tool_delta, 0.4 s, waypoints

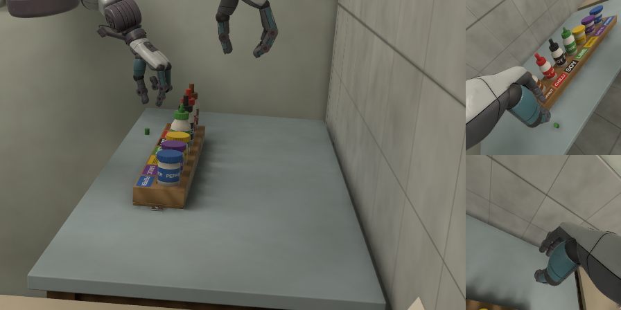R 37 216 1522, 0 100 0, 99 0 -17, 46, tips 21 24 153, 34 91 154, 9 91 154. L -201 441 1951, 2 100 -1, -89 3 46, 12, tips 21 -36 153, 23 -81 155, 9 -54 93. Base. Camera 554, 2 29 96, 100 -7 0

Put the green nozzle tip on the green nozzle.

R500500501500500500499t500500500i500500500m500500500 L483526563500499495500t500500500i500499500m500499500 B500500500
